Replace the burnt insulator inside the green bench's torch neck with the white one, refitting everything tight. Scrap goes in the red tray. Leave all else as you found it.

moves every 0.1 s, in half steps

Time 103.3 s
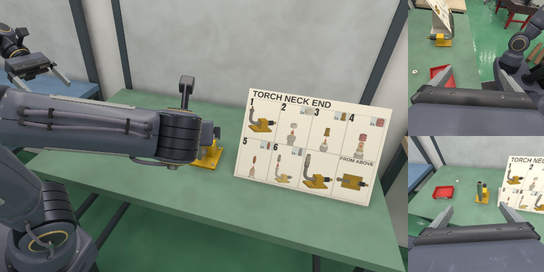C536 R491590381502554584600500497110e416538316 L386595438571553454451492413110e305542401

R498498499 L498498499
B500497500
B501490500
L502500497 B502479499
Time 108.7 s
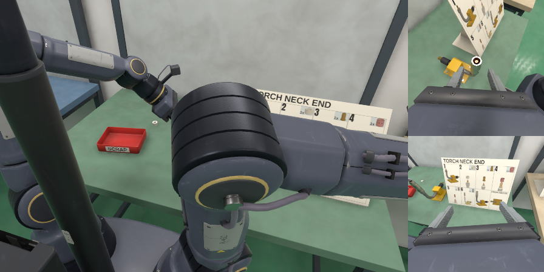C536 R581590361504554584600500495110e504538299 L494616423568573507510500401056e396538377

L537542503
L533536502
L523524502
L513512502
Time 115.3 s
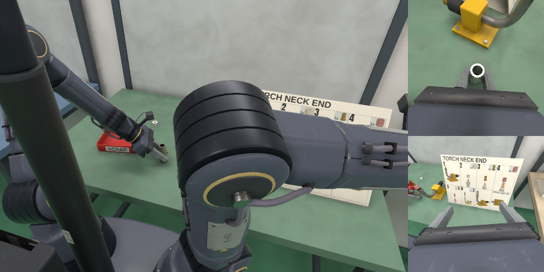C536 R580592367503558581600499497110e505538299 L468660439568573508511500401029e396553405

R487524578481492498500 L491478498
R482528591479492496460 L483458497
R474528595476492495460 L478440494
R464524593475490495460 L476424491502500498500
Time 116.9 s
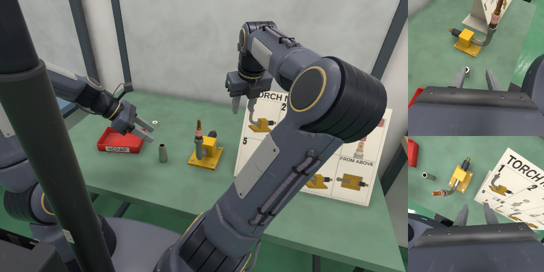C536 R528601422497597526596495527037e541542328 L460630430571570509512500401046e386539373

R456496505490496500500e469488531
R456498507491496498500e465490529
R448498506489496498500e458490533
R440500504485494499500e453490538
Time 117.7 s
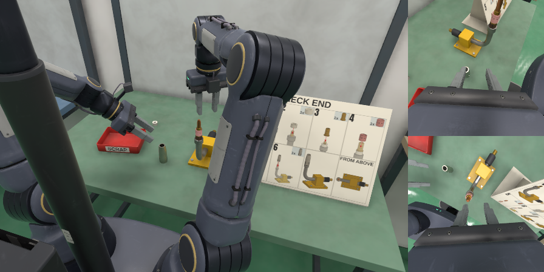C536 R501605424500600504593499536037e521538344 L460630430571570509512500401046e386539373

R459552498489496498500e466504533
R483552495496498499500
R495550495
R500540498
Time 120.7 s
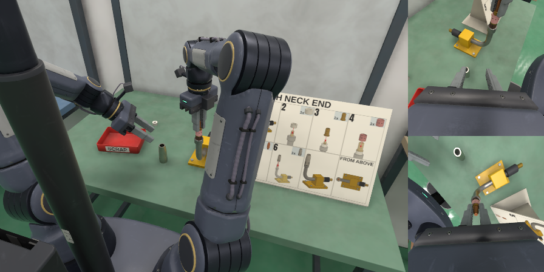C536 R498619424500600500561499579015e519539351 L460630430571569509512500401046e386539373

R499498496500390500500
R499498496500392500500
R499498496500392500500
R499498496500394500500
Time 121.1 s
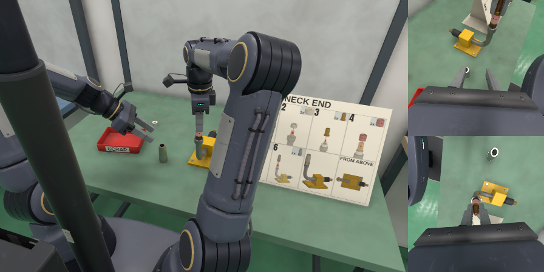C536 R498619424500600500483500599015e523540352 L460630430571569509512500401046e386539373

R499498496500394500500
R499498494500394500500
R501498494500392500500
R501498494500394500500
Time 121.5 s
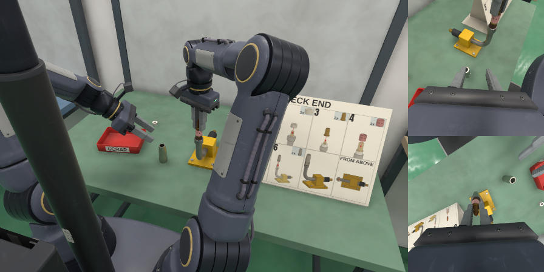C536 R497619424500600501416499555015e526541353 L460630430571569509512500401046e386539373

R501498494498394500500
R501498494498392498500
R501498494500394498500
R501498494500394498500
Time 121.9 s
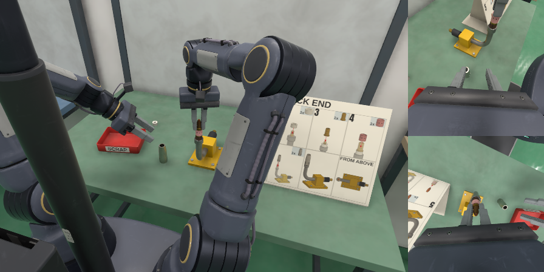C536 R497619424500600500403500478015e530543354 L460630430571569509512500401046e386539373

R501498494498392498500
R503498493498394498500
R503498493500392500500
R503498493500392500500e524514509
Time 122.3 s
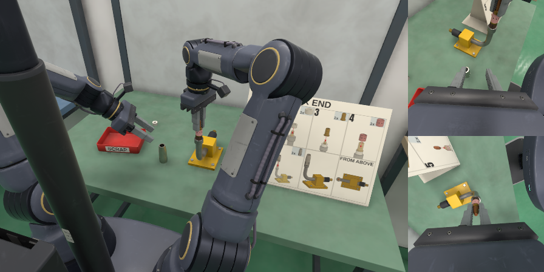C536 R497619424500600500450500414015e533545355 L460630430571569509512500401046e386539373

R503498495500392498500
R503498495500394498500
R503498495500394498500
R503498495500392498500
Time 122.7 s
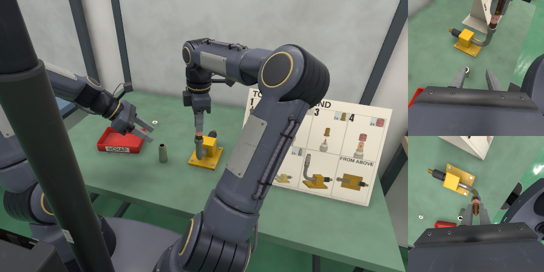C536 R497618424500600500529500404015e538548357 L460630430571569509512500401046e386539373

R503498495500394498500
R503498495500394500500
R503498495500394500500
R504498497500394500500
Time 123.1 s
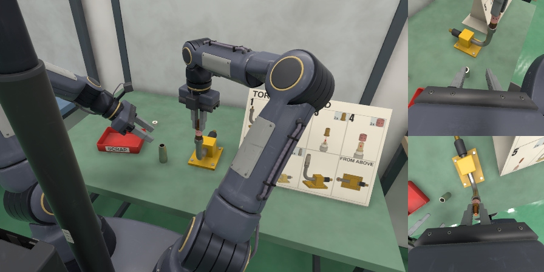C536 R497618424500600500590500456015e542550359 L460630430571569509512500401046e386539373

R502498498500394500500
R502498498500396500500
R502498498500422500500
R502498498500446500500e515514511
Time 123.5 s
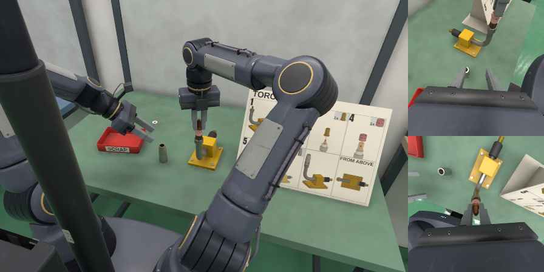C536 R497618424500600500596500526015e545554362 L460630430571569509512500401046e386539373

R502498498500456500500
R501498496500458500500
R501498496500460500500e529538525
R501498496500476500500e532542528
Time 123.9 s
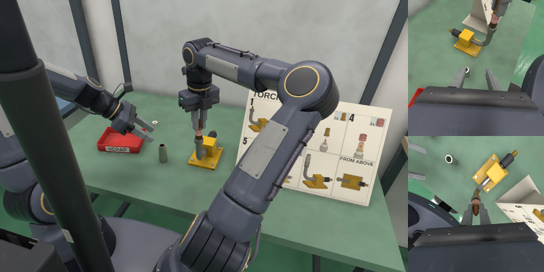C536 R497618424500600500583500556015e550559365 L460630430571569509512500401046e386539373

hold
R501498496500500500500
hold
R500498498500500500500
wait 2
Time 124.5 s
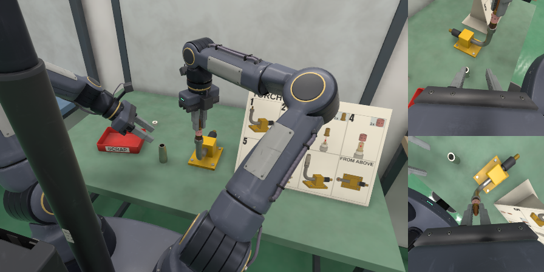C536 R497618424500600500581500559015e551561367 L460630430571570509512500401046e386539373

hold
R502498498500500500515
R502498498500500500509
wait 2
R500500498500504500500
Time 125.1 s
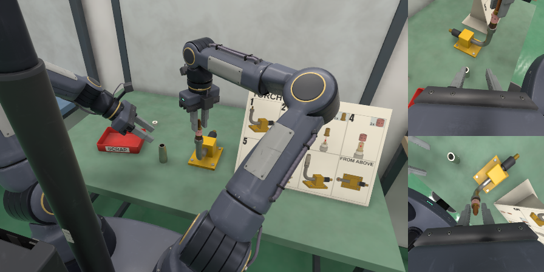C536 R498618424500600500581500559024e551561366 L460630430571570509512500401046e386539373

R499500496500538500500
R499498496500582500500
R499496496500604500500
R500498498500608500500
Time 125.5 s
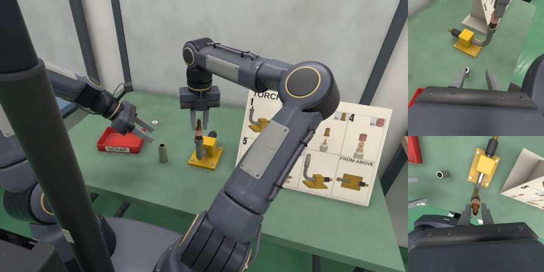C536 R498618423500600500600500502024e549557364 L460630430571570509512500401046e386539373

R500498498500610500500
R500498498500610500500
R500498498500610500500e484484491
R500498498500608500500
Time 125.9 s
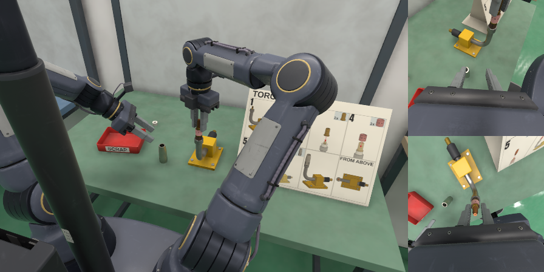C536 R498618424500600500568500427024e544552361 L460630430571569509512500401046e386539373

R500500498500608500500
R500498498500610500500
R500498498500608500500
R502498498500610500500
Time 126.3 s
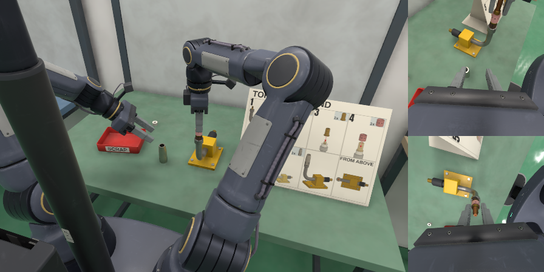C536 R498618424500600500491500400024e539548358 L460630430571570509512500401046e386539373

R502498498500608500500
R500500498500608500500
R500498498500606500500
R499498496500608500500
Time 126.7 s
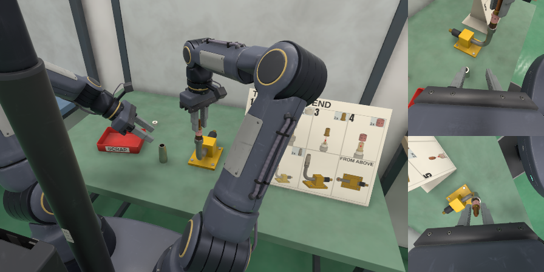C536 R498618424500600500421500438024e535545356 L460630430571570509512500401046e386539373

R500498498500608500500
R500500498500610500500e487496498
R500498498500608500500
R502498498500612500500
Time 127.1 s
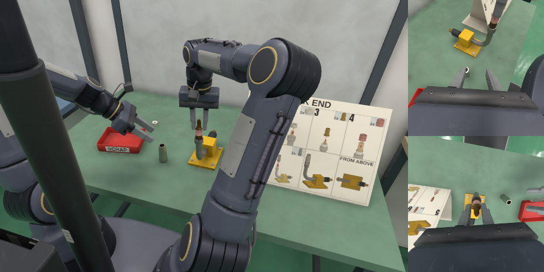C536 R498618424500600500402500518024e532544355 L460630430571570509512500401046e386539373

R500498498500608500500
R500500498500608500500
R500498498500608500500
R500498498500608500500
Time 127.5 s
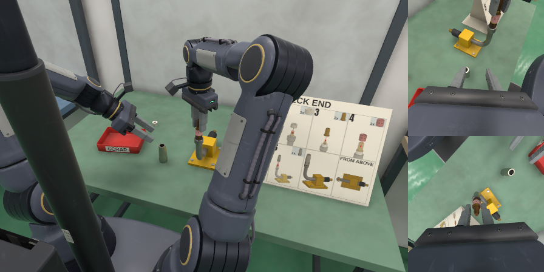C536 R498618424500600500447500585024e528542353 L460630430571570509512500401046e386539373

R500498498500610500500
R502500498500608500500
R502500498502608500500
R500498498502606500500
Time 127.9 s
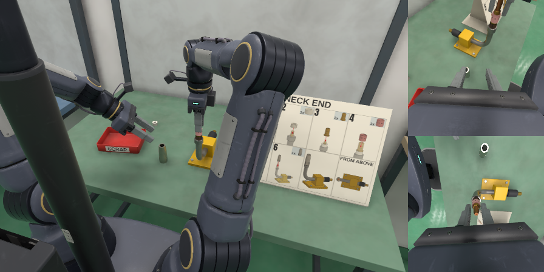C536 R498618424500600500526500597024e524540352 L460630430571570509512500401046e386539373

R499498496500610500500
R500498498500610500500
R500500498500594500500
R502500498500574500483
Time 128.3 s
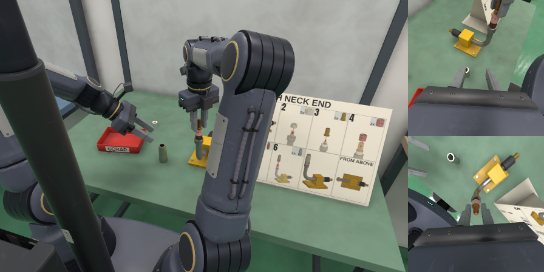C536 R498618424500600500585500553024e520539351 L460630430571569509512500401046e386539373

R502500498500548500500
R500498498500524500500e481496496
hold
hold
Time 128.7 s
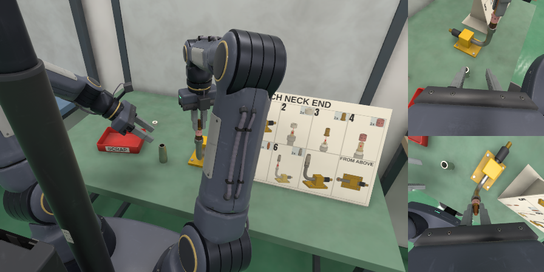C536 R497618424500600500593500538015e517539350 L460630430571569509512500401046e386539373

hold
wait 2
R502498498500456500500
R502498498500410500500
R500498498500394500500
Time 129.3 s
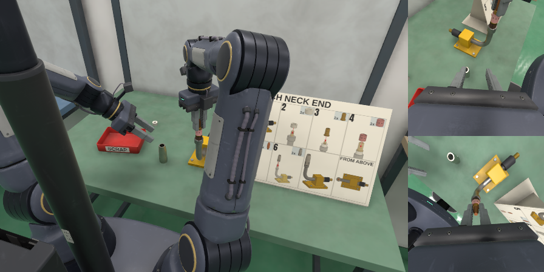C536 R498618424500600500575500566015e518539351 L460630430571569509512500401046e386539373

R500498498500394500500
R500498498500392502500
R499498496500392502500
R499498496500394500500
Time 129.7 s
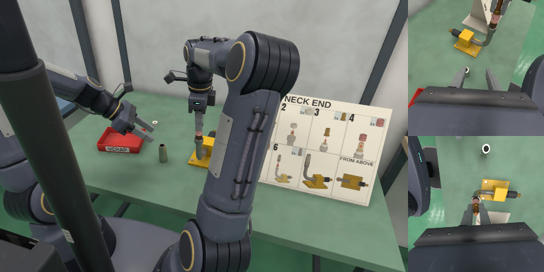C536 R498618424500600500503500600015e522540352 L460630430571569509512500401046e386539373

R499498496500394500500
R499498494500394500500
R499498494500394500500
R499498494500394500500
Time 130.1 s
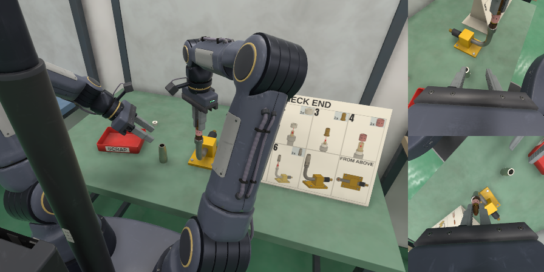C536 R498618424500600500430500571015e526541353 L460630430571569509512500401046e386539373

R499498494498392500500
R501498494498394500500
R501498494498394500500
R501498494498394500500
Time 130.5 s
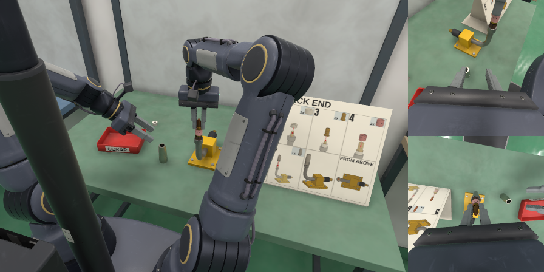C536 R497618424500600500400500498015e529543354 L460630430571569509512500401046e386539373

R503498493498392500500
R503498493498392500500
R503498493500394498500
R503498493500394498500
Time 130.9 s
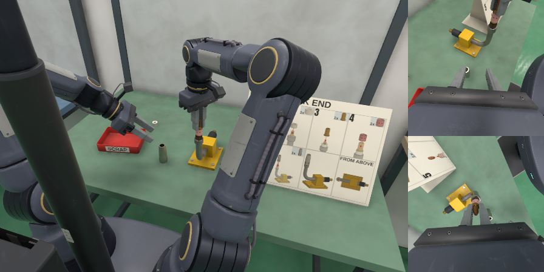C536 R497618424500600500433500426015e532544355 L460630430571569509512500401046e386539373

R503498493498392498500
R503498493500394498500
R505498495500392500500e525514511
R505498495500392500500
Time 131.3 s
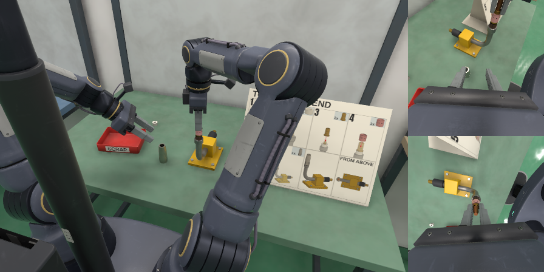C536 R497618424500600500509500400015e537547357 L460630430571569509512500401046e386539373

R505498495500392498500
R503498495500394498500
R504498497500394498500
R504498497500394500500
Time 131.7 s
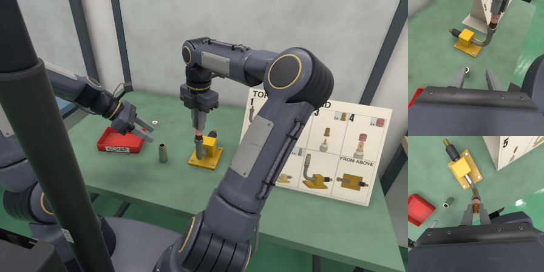C536 R497618424500600500579500439015e541549359 L460630430571569509512500401046e386539373

R504498497500394500500
R504498497500396500500
R504498497500400500500
R502498498500420500500
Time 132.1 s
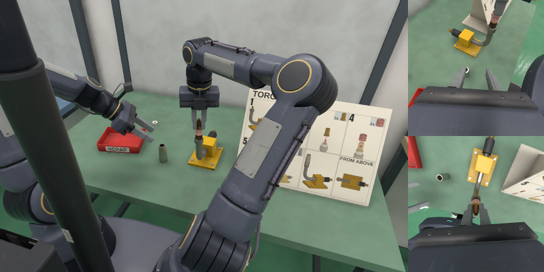C536 R497618424500600500599500514015e545553361 L460630430571569509512500401046e386539373

R502498498500446500500
R502498498502456500500
R502500498500456500500e515518511
R500500498500460500500e533544530
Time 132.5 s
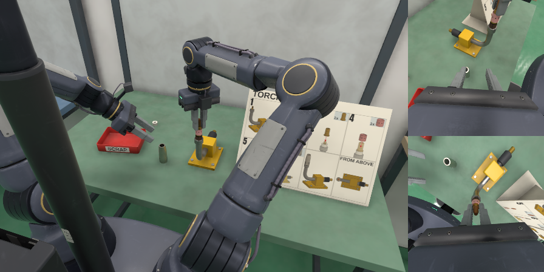C536 R498618424500600500586500550015e547556363 L460630430571569509512500401046e386539373

R500498498500478500500e530540529
R500498498500492500500
hold
hold
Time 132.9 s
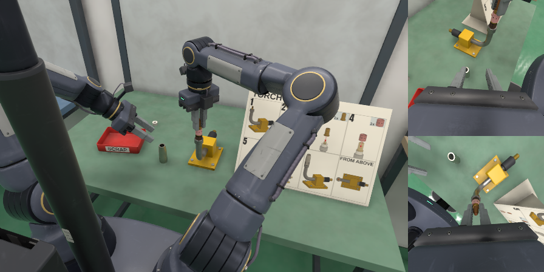C536 R498618424500600500580500559015e551561367 L460630430571569509512500401046e386539373

R500498498500502500514
R500498498500502500510
hold
hold
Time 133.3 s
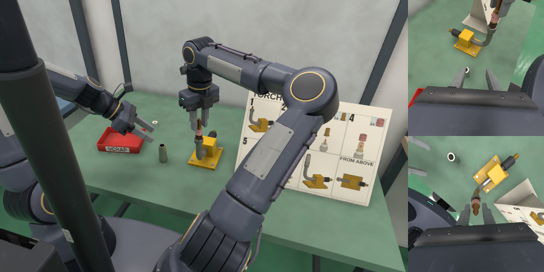C536 R498618424500600500581500559029e551561367 L460630430571570509512500401046e386539373

R499500496500506500500
R499500496500546500500
R500498498500588500500
R500498498502606500500
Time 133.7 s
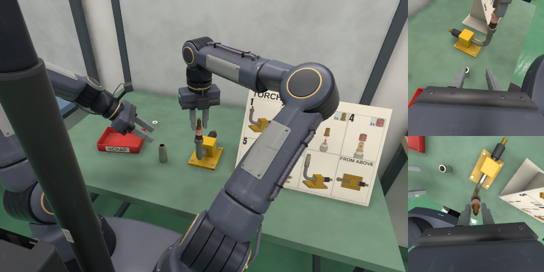C536 R498618424500600500598500518025e549558365 L460630430571570509512500401046e386539373

R502498498500608500500
R502498498500608500500e484482489
R500498498500610500500
R500500498500610500500
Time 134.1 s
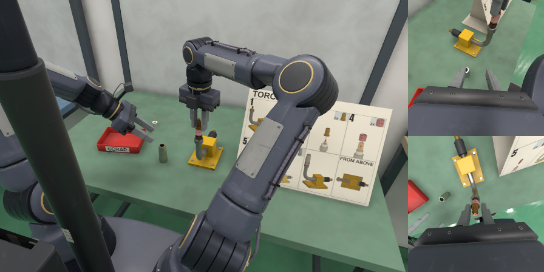C536 R498618423500600500579500439025e545553362 L460630430571570509512500401046e386539373

R500498498500610500500
R500498498500606500500
R500498498500608500500
R500498498500608500500
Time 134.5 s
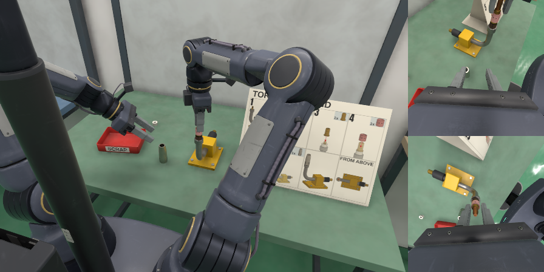C536 R498618424500600500508500400025e540549359 L460630430571570509512500401046e386539373

R500498498500608500500
R500498498500608500500e484492493
R500500498500608500500
R502500498500610498500
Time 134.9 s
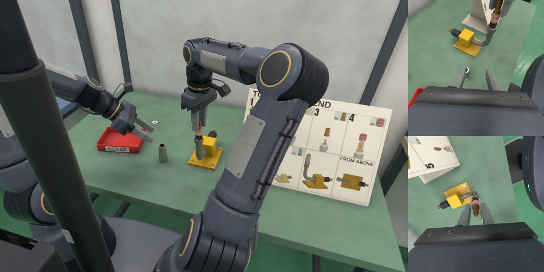C536 R498618424500600500432500426025e536547357 L460630430571570509512500401046e386539373

R501498496500612500500
R500498498500608500500
R500498498500610500500
R500498498500608500500
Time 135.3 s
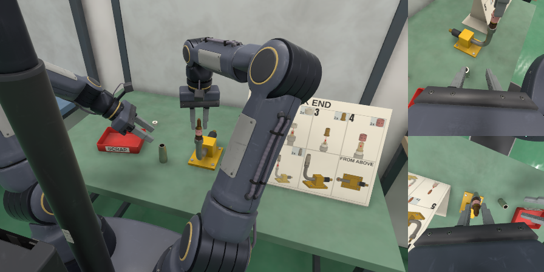C536 R498618424500600500400500501025e532544355 L460630430571570509512500401046e386539373

R502498498500608500500
R500500498500608500500
R500500498500610500500
R500498498500608500500e491494496
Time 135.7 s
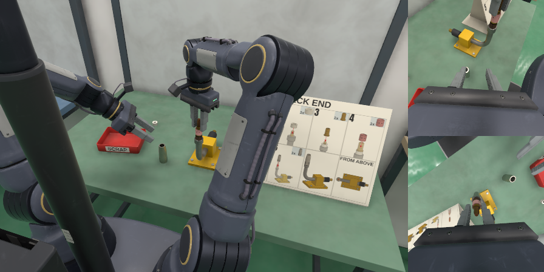C536 R498618424500600500433500575025e528542353 L460630430571569509512500401046e386539373

R500498498500610500500
R500500498500608500500
R500500498500608500500
R502498498500610500500
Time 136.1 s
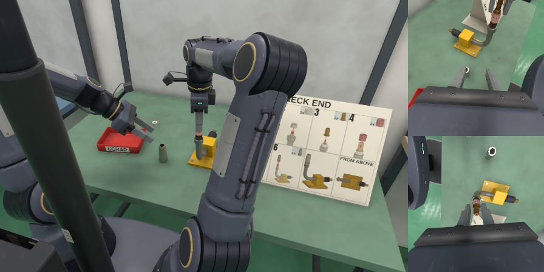C536 R497618424500600500511501599025e525541353 L460630430571570509512500401046e386539373

R502498498502610500500
R500498498502608500500
R499498496500606500500
R500498498500590500500
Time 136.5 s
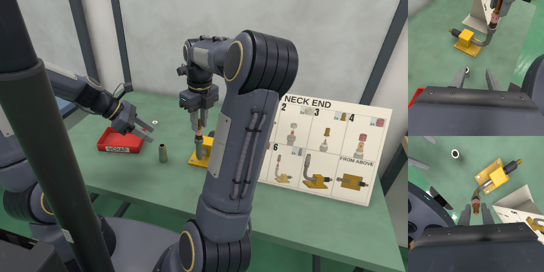C536 R497618423500600500579500562025e521539351 L460630430571570509512500401046e386539373

R500500498500568500483
R500500498500542500500e481496498
R502500498500518500500e477496496
R500498498500506500500
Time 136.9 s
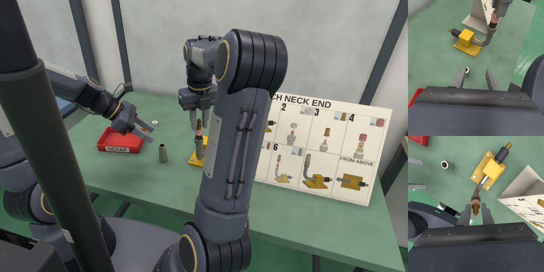C536 R498618424500600500593500538020e517538350 L460630430571570509512500401046e386539373

hold
hold
hold
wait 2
R502498498500454500500
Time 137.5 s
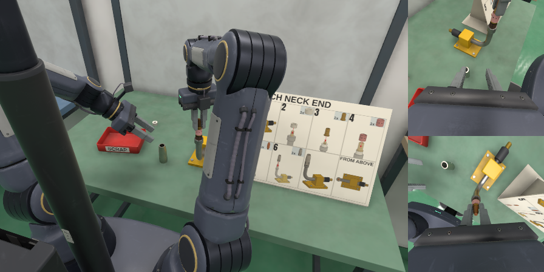C536 R497618424500600500591500542014e517538350 L460630430571569509512500401046e386539373

R502498498500410500500
R502498498502396500500
R500498498502394500500
R499498496500392500500
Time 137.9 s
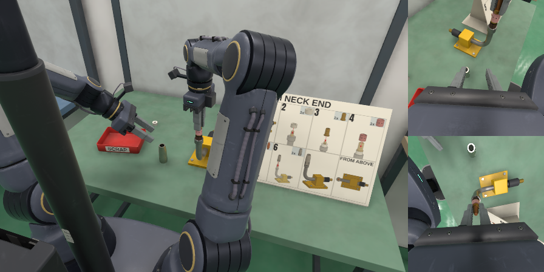C536 R498618424500600500534500594014e520539351 L460630430571569509512500401046e386539373

R499498496500392500500
R499498496500392500500
R499498496500394500500
R499498494500392500500
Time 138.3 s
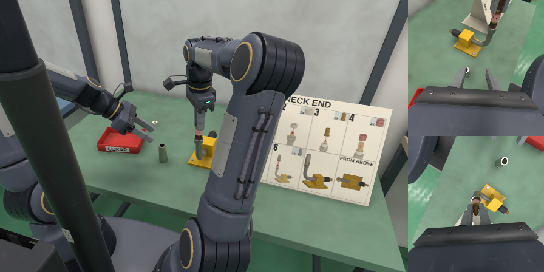C536 R498618424500600500454500589014e524540352 L460630430571569509512500401046e386539373

R499498494500394500500
R499498494500394500500
R501498494500392500500
R501498494500392500500
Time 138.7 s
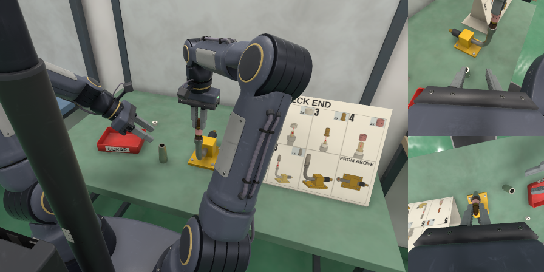C536 R497618424500600501404500528014e527542353 L460630430571569509512500401046e386539373

R501498494498390500500
R501498494498392500500
R501498494500392498500
R503498493500392498500
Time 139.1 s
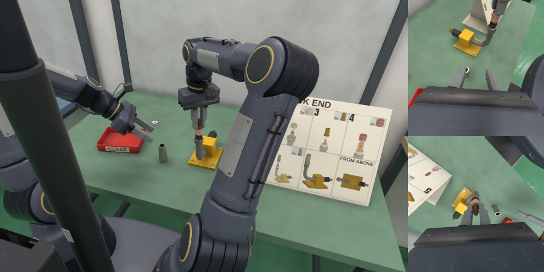C536 R497618424500600501414500449014e531543354 L460630430571569509512500401046e386539373

R503498493498394500500
R503498493498394498500
R503498493500392498500
R503498493500392498500e522514510
